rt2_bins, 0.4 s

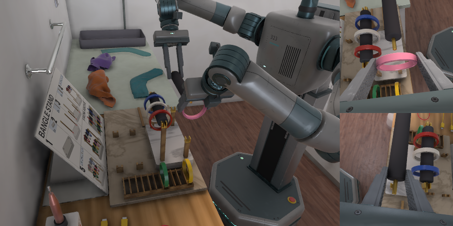R 578 -122 274, 19 57 -80, 95 -32 0, 35. L 648 90 276, -20 -60 -77, -95 32 0, 79. Base. Camera 1072 590 682, -46 -69 -56, -85 53 4

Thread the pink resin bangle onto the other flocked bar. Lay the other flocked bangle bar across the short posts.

0 128 128 128 128 128 128 255 112 80 127 129 127 126 117 128 128 128
